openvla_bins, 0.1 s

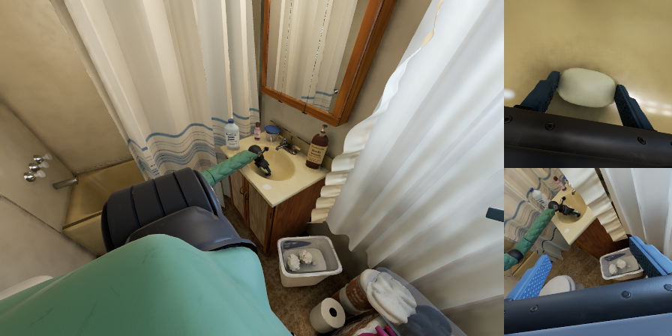R 499 95 318, -26 -14 96, 94 19 28, 110. L 100 1 1215, 39 49 78, 54 56 -63, 77. Camera 1495, 0 -75 -66

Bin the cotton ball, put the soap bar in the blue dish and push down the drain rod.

128 128 128 128 128 128 255 125 119 122 128 128 128 170
